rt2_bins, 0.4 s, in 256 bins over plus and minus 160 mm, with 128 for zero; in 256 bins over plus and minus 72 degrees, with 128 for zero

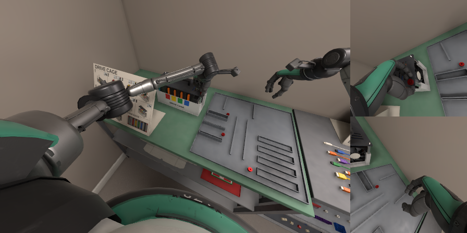R 609 -274 236, 0 -1 -100, 96 27 -1, 28, tips 15 25 124, 24 68 125, 7 68 125, -10 40 66, -21 39 60. L 593 28 182, 0 1 -100, -98 -17 0, 26, tips 15 -26 124, 24 -67 125, 7 -67 125, -10 -41 65, -22 -39 59. Base. Head 17 49. Camera 86 23 571, 61 19 -77, 28 -96 -1

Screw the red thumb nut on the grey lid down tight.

0 128 128 128 128 128 128 182 128 128 128 128 128 128 128 128 128 128 128 128 128 128 128 128 126 129 128 128 128 209 128 125 128 128 132 128 128 131 128 128 129 128 128 128 128 128 128 128 128 128
